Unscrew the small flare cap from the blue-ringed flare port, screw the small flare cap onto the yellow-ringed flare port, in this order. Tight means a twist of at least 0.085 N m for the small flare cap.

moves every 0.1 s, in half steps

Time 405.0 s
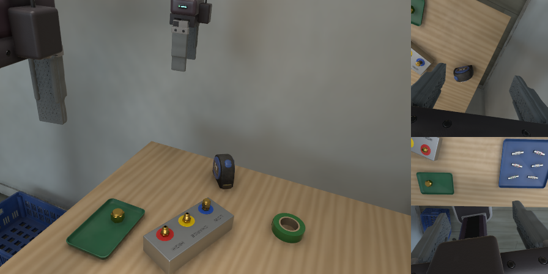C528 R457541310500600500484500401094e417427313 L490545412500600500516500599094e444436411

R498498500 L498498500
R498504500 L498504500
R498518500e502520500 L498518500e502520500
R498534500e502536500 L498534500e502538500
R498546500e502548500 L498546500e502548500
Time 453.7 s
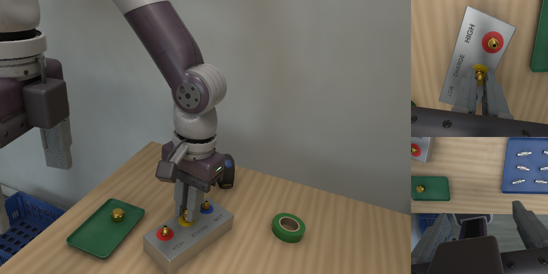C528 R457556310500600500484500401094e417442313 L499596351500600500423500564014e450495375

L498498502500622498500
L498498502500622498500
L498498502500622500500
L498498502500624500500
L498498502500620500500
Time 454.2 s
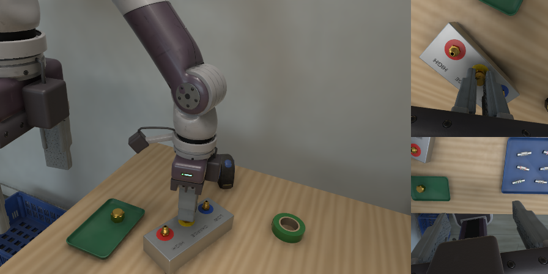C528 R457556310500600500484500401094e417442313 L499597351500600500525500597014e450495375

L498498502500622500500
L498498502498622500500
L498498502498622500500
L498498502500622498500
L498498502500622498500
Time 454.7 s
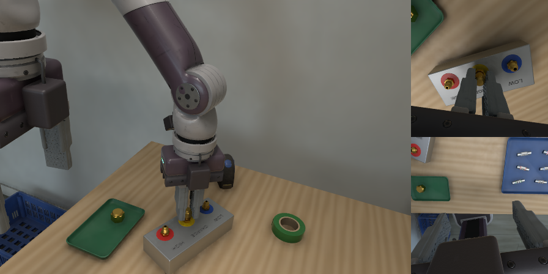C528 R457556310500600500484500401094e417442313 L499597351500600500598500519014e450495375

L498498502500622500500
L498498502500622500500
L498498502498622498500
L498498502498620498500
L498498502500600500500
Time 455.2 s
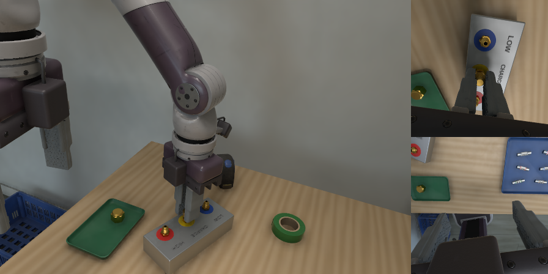C528 R457556310500600500484500401094e417442313 L499597351500600500562500421014e450495375

L498498502500578500500
L498498502498546500500
L498498502500522500512
hold
hold
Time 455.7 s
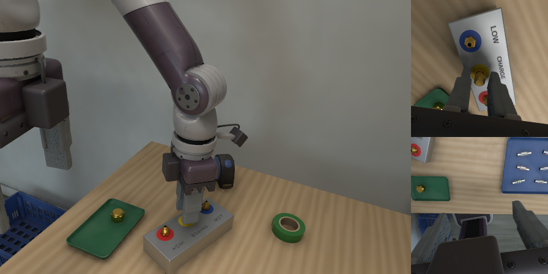C528 R457556310500600500484500401094e417442313 L499597351500600500535500406026e450496375

hold
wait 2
L498498500500450500500
L498498500500400500500
L498498502500380500500
L498498502500380500500
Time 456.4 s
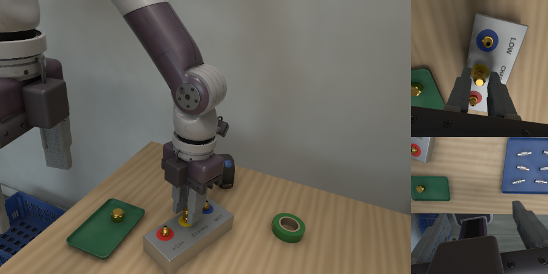C528 R457556310500600500484500401094e417442313 L499597351500600500581500441026e450496375

L498498502500378500500
L498498502500378500500e502498498
L498498502500378500500
L498498502500378502500
L498498500500378502500
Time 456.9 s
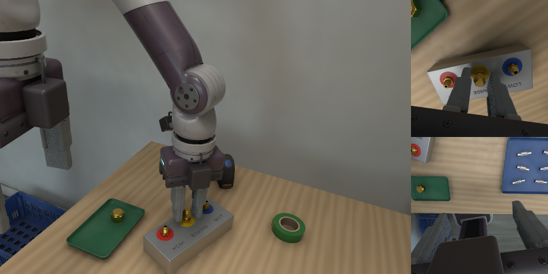C528 R457556310500600500484500401094e417441313 L499597351500600499588500548026e451495375

L498498500502378500500
L498498502502380500500
L498498502500378500500
L498498502500378500500
L498498502500378500500
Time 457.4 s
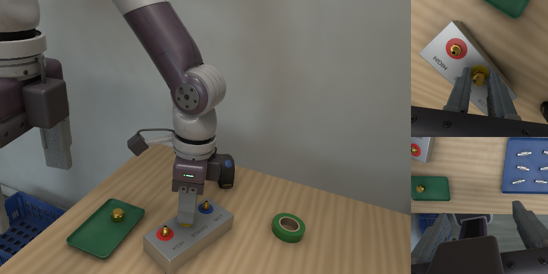C528 R457556310500600500484500401094e417441313 L499597351500600500496500600026e451495375

L498498500500378500500
L498498500500376500500
L498498500500376500500
L498498502500378500500
L498498502500378500500
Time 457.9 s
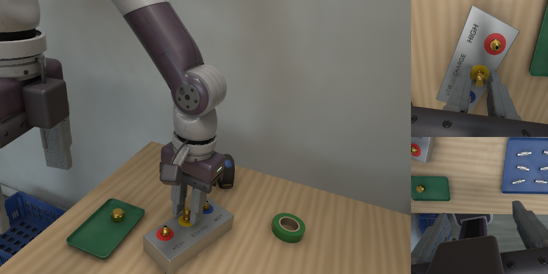C528 R457556310500600500484500401094e417441313 L499597351500600500408500539026e451495375

L498498502500378500500
L498498502500378500500
L498498502500380500500
L498498502500398500500
L498498500500422500500
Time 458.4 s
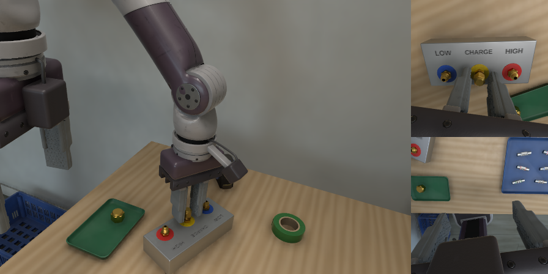C528 R457556310500600500484500401094e417441313 L499597351500600500422499438026e451495375

L498496500500454500500
L498496502500480500474
L498498502
hold
hold
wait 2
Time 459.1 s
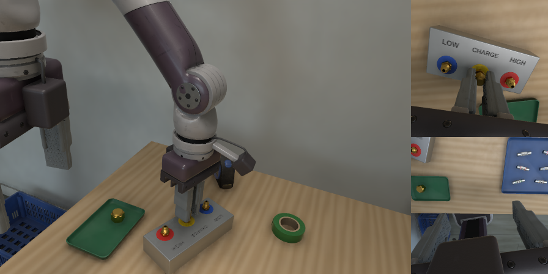C528 R457556310500600500484500401094e417441313 L499597351500600499437499422014e451495375

L498498502500550498500
L498498502500600498500
L498498502500620498500
L498498502500620500500
L498498502500622500500
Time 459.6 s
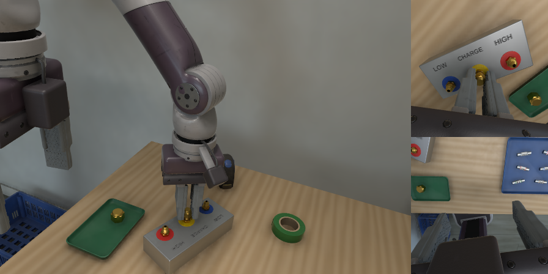C528 R457556310500600500484500401094e417441313 L499597351500600500400500491014e450495375

L498498502500622500500
L498498502500620500500
L498498502498622500500
L498500502498622500500
L498500502500622498500
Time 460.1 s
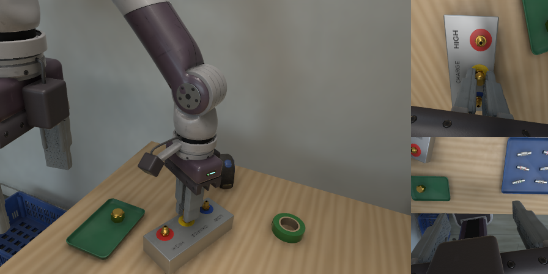C528 R457556310500600500484500401094e417441313 L499597351500600500449500586014e451495375

L496498502500622498500
L496498502500622500500
L496498502500624500500
L496498502500624500500
L496498502500622500500
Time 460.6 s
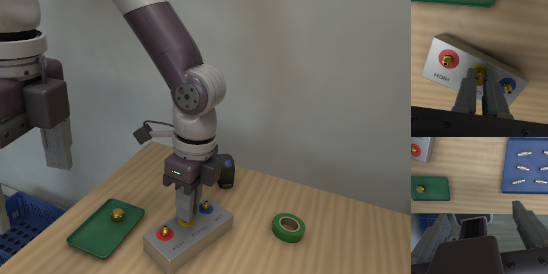C528 R457556310500600500484500401094e417441313 L499597351500600500556500583014e450495375

L498498502500620500500
L498498502500622500500
L498498502498620500500
L498498502498622500500
L498498502500622498500
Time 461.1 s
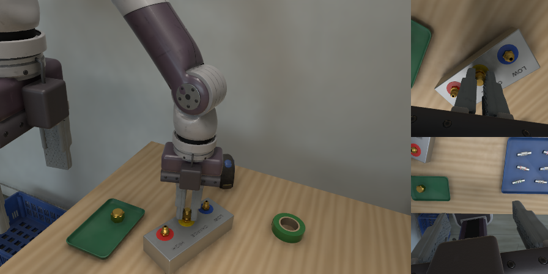C528 R457556310500600500484500401094e417441313 L499597351500600500599500486014e450496375

L498498502500622498500
L498498502500618500500
L498498502500602500500
L498498502498580498500
L498498502498548500500
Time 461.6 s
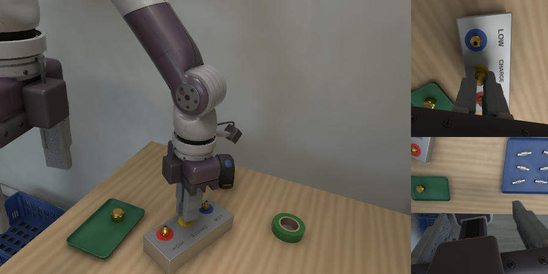C528 R457556310500600500484500401094e417441313 L499597351500600500544500410014e450496375

L498498502500520500512
L498498502500506500500
hold
hold
hold
hold
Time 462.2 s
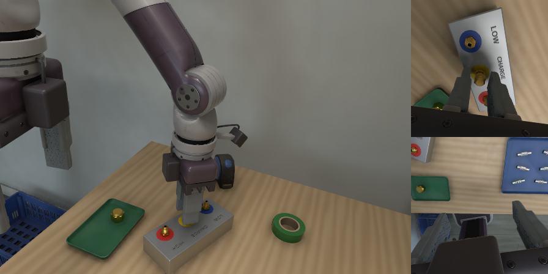C528 R457556310500600500484500401094e417441313 L499597351500600500536500407026e450496375

L498498502500450500500
L498498502500400500500
L498498502500380500500
L498498500500380500500
L498498500500378500500
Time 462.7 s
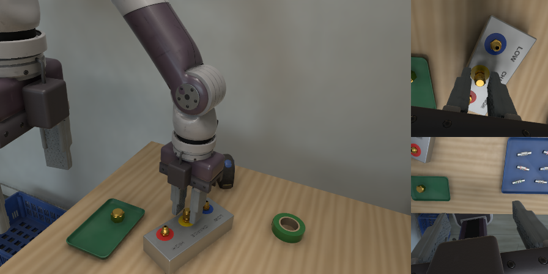C528 R457556310500600500484500401094e417441313 L499597351500600499592500460026e450495375

L498498502502376500500
L498498502502378502500
L498498500500380500500
L498498502500378500500
L498498502500378500500
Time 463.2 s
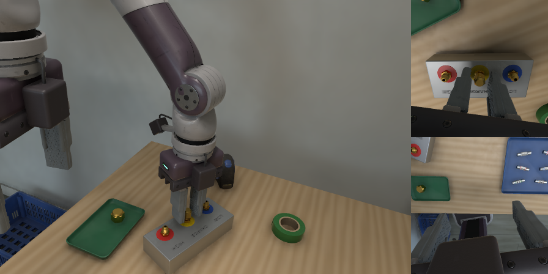C528 R457556310500600500484500401094e417441313 L499597351500600500575500566026e450496375

L498498502500380500500e504500498
L498498500500378500500
L498498500500376500500
L498500502500378500500
L498498502500378500500
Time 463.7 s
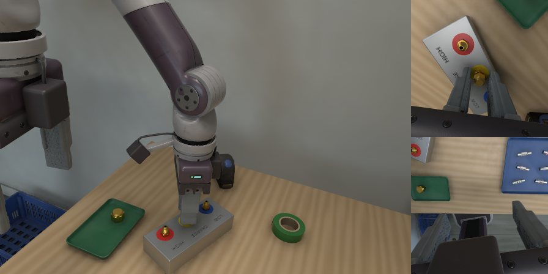C528 R457556310500600500484500401094e418441313 L499597351500600500473500596026e451495375

L498498502500378500500
L498498502500378500500
L498498502500378500500
L498498502500378500500
L498498500500378500500
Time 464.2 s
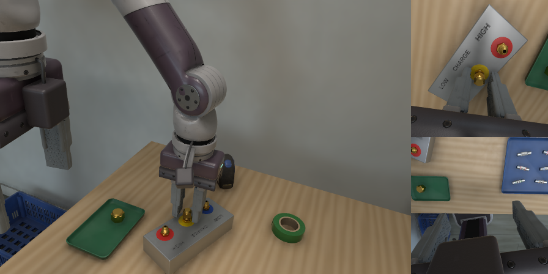C528 R457556310500600500484500401094e417441313 L499597352500600500402500518026e451495375

L498498500500378500500
L498498502500380500500
L498496502500398500500
L498498502500422500500
L498498500500454500500
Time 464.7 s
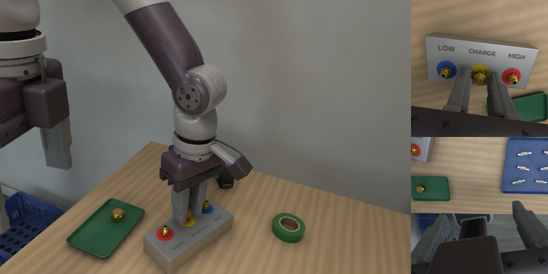C528 R457556310500600500484500401094e417441313 L499597351500600500430499428026e451495375

L498498502500480498474
L498498502500494498500
hold
hold
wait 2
L498498502500550500500
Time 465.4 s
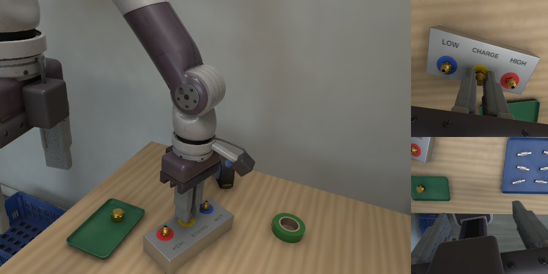C528 R457556310500600500484500401094e418441313 L499597351500600500437500422014e451495375

L498498502500600500500
L498498502500622500500
L498498502500622500500
L498498502500622500500
L498498500500620500500
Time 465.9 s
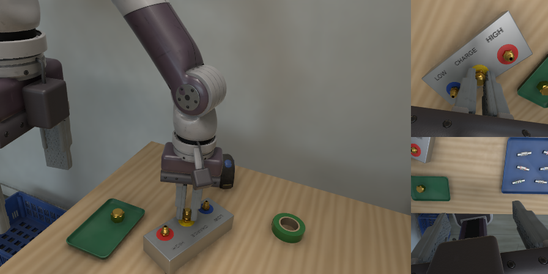C528 R457556310500600500484500401094e417441313 L499597351500600500401500514014e451495375

L498498502498622500500
L498498502498622500500
L498498502500622498500
L498498502500622498500
L496498502500622500500
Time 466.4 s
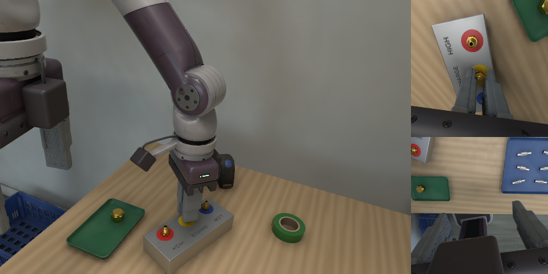C528 R457556310500600500484500401094e417441313 L499597351500600500470500595014e451495375

L496498502500622500500
L496498502500622500500
L496498502500620500500
L496498502500620500500
L496498502498622500500
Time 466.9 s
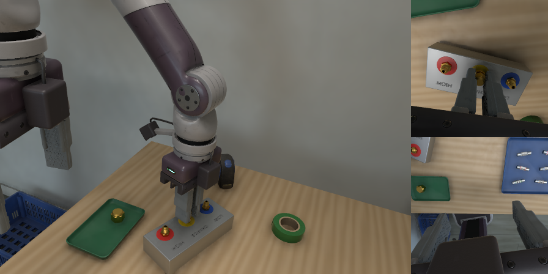C528 R457556310500600500484500401094e417441313 L499597351500600500572500569014e450496375

L498498502498624500500
L498498502500622500500
L498498502500622498500
L498498502498622498500
L498498502500622500500
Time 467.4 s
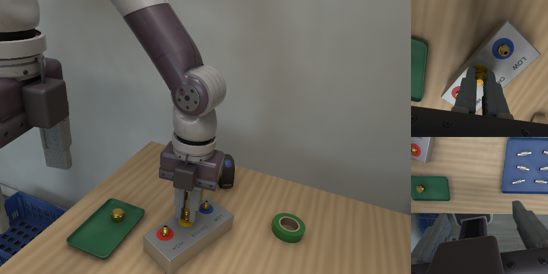C528 R457556310500600500484500401094e417441313 L499597351500600500593500464014e450496375

L498498502500620498500
L498498502498602498500
L498498502500578500500
L498498502500546500500
L498498502500522500512
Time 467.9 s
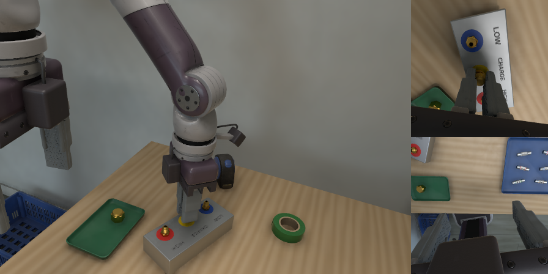C528 R457556310500600500484500401094e417441313 L499597351500600500538500408014e450496375

hold
hold
hold
hold
hold
L498498502500450500500
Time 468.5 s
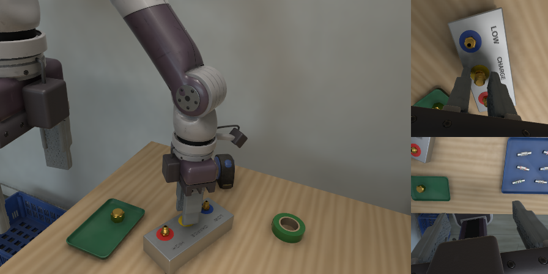C528 R457556310500600500484500401094e417441313 L499597351500600500539500408026e450496375

L498498502500400500500
L498498502500378500500
L498498502500378500500
L498498500500378500500
L498498500500378500500
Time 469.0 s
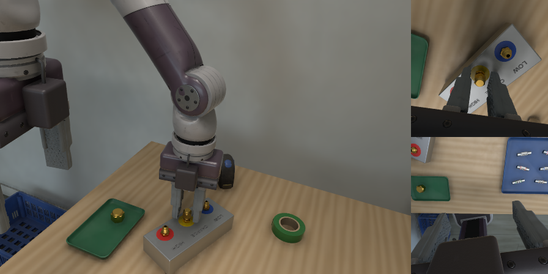C528 R457556310500600500484500401094e417441313 L499597351500600500600500493026e450496375

L498498502500378500500
L498498502500378500500
L498496500500378502500
L498496500500380502500
L500498502500378500500
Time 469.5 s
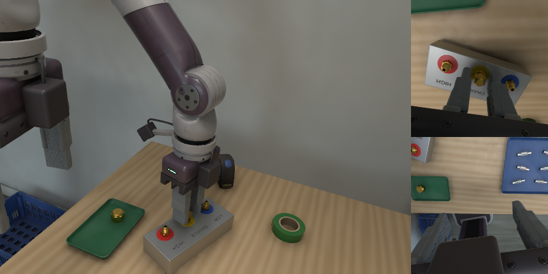C528 R457556310500600500484500401094e417441313 L499597351500600500550500587026e450496375

L498498502502376500500
L498498502500378500500
L498498500500378500500
L498498502500378502500
L498498502500378500500
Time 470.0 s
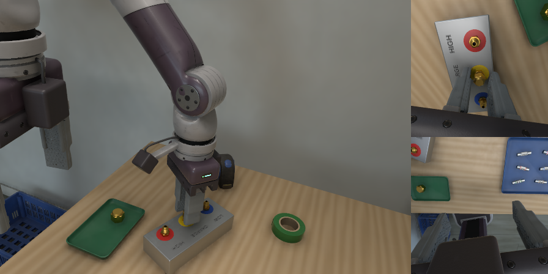C528 R457556310500600500484500401094e417441313 L499597351500600500443500582026e450496375

L498498502500378500500
L498498500500378500500
L498498500500378500500
L496498502500378500500
L498498502500378500500
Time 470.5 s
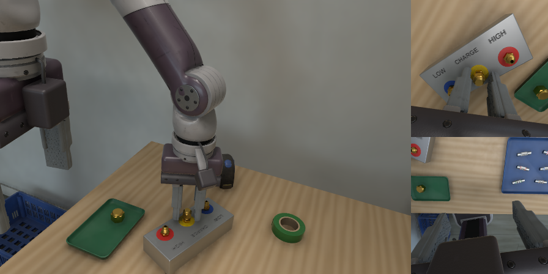C528 R457556310500600500484500401094e417441313 L499597351500600500401500484026e450496375

L498498502500382500500
L498498502500398500500
L498498502500422500500
L500498500500452500500
L498498500500480500474
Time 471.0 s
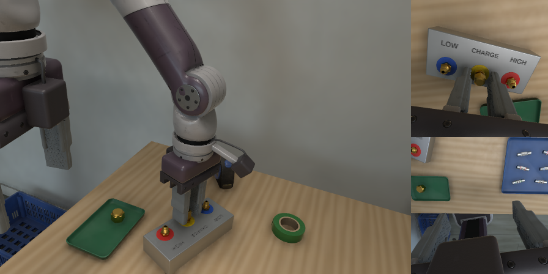C528 R457556310500600500484500401094e417441313 L499597351500600499436499423025e450496375

hold
hold
L498498502
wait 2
L498498502500550498500
L498498502500600498500
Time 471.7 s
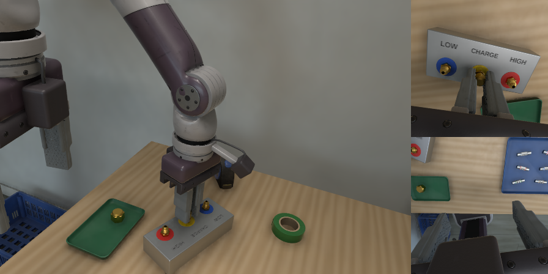C528 R457556310500600500484500401094e417441313 L499597351500600500427500431014e450496375

L498498502500620500500e504500498
L498498502500620500500
L498498502500620500500
L498498502500622500500
L496498502498622500500
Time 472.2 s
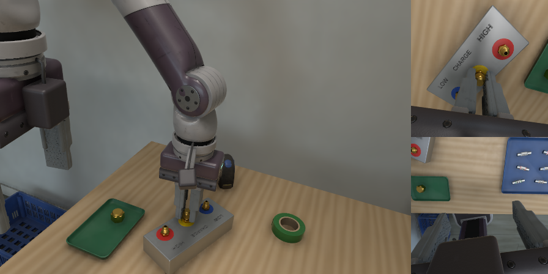C528 R457556310500600500484500401094e417441313 L499597351500600500407500536014e451495375

L496498502498622500500
L496498502500622500500
L496498502500622498500
L496498502500622500500
L496498502500622500500
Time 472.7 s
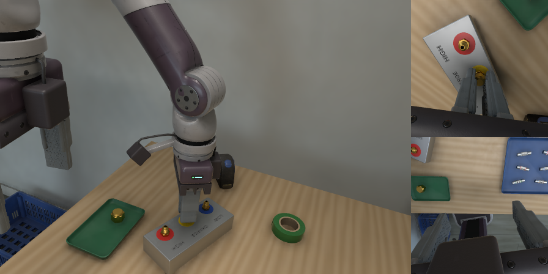C528 R457556310500600500484500401094e417441313 L499597351500600500492500600014e451495375

L496498502500622500500
L496498502500622500500
L496498502500620500500
L496498502500622500500
L496498502500622500500
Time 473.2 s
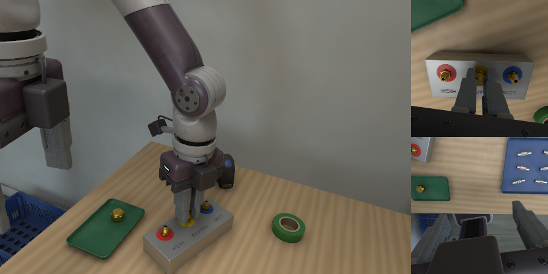C528 R457556310500600500484500401094e417441313 L499597351500600500586500551014e451496375

L496498502500624500500
L496498502498622500500
L498498502498622500500
L498498502500622500500
L498498502500618498500
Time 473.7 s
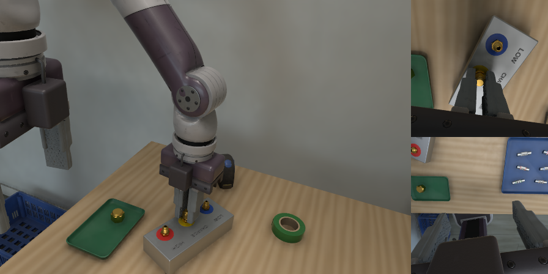C528 R457556310500600500484500401094e417441313 L499598351500600500583500444014e451496375

L498498502498602498500
L498498502498580500500
L498498502500548500500
L498498502500520500512
hold
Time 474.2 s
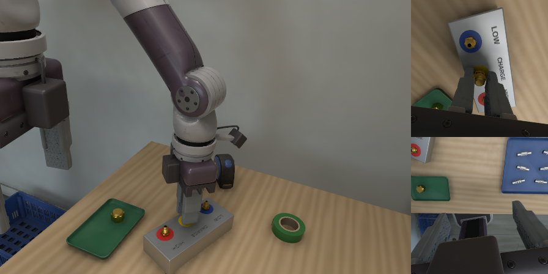C528 R457556310500600500484500401094e417441313 L499598351500600500536500407026e451496375

hold
hold
hold
L498498500500452500500
L498498502500402500500
L498496502500378500500
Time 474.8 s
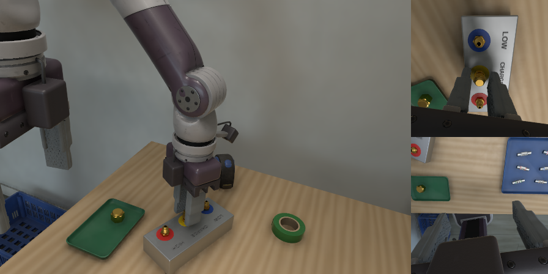C528 R457556310500600500484500401094e418441313 L499598351500600500566500425026e451496375

L498496502500378500500
L498498500500378500500
L498498502502378500500
L496498502502380502500
L498498500500380502500
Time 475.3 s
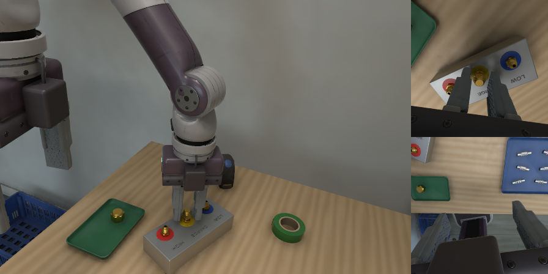C528 R457556310500600500484500401094e418441313 L499597351500600500596500527026e451496375

L498498500500378500500
L498498502500378500500
L498498502500378500500
L498498502500378500500
L498498502500378500500
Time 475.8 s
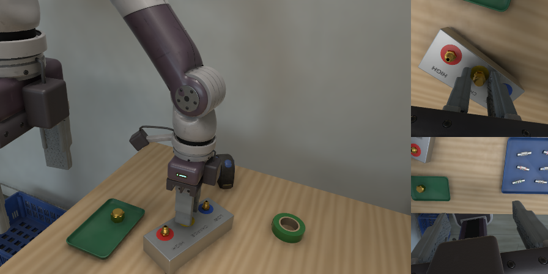C528 R457556310500600500484500401094e418441313 L499597351500600500517500598026e451496375

L498498500500378500500
L498498500500380500500
L498498502500378500500
L498498502500378500500
L498498502500378500500
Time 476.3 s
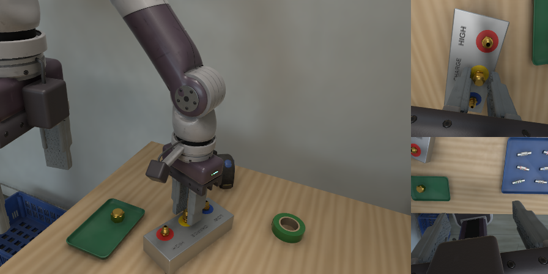C528 R457556310500600500484500401094e418441313 L499597351500600500419500558026e450496375

L498498500500378500500
L498498500500378500500
L498498502500378500500
L498498502500382500500
L498498502500398500500
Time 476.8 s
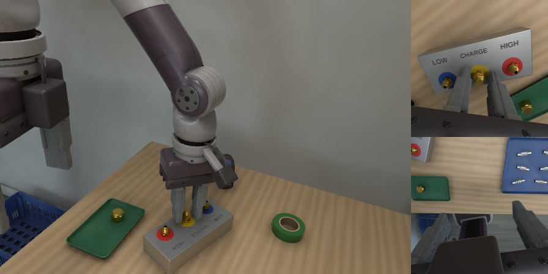C528 R457556310500600500484500401094e418441313 L499597351500600500412500453026e450496375

L498498502500420500500
L498498502500452500500
L498498500500480500474
hold
hold
